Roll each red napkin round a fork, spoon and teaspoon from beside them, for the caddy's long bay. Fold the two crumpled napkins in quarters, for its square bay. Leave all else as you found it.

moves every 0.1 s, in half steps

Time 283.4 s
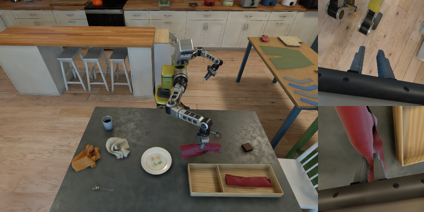C542 R569775442500599490498490401011e517731496 L617785663451587493480496598026e604738727

hold
hold
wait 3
B501500500
B503500500
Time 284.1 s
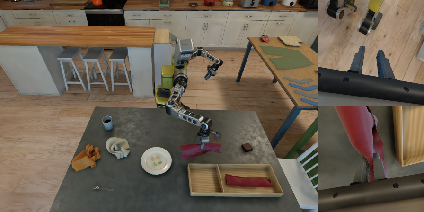C542 R569775442500599490498490401011e517731496 L617785663451587493480496598026e604738727

B504500500
B505500500
B506500500
B507500500
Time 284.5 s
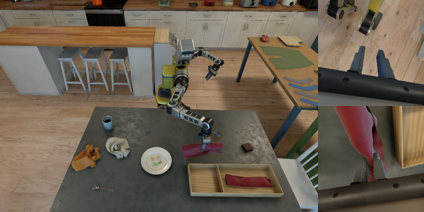C542 R572775442500599490498490401011e520731496 L620785663451587493480496598026e606738727

B508500500
B509500500
B510500500
B510500500
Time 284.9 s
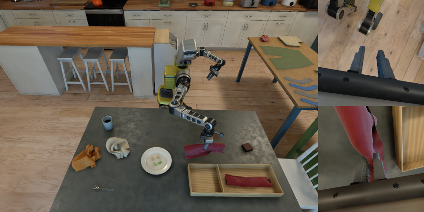C542 R576775442500599490498490401011e523731496 L624785663451587493480496598026e610738726

B510500500
B510500500
B510500500
B510500500
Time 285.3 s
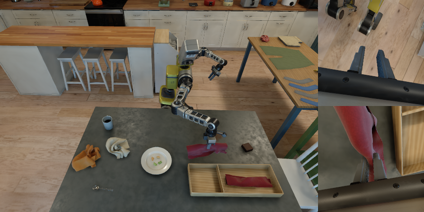C542 R581775441500599490498490401011e528731496 L628785663451587493480496598026e615738726

B509500500
B507500500
B506500500
B505500500
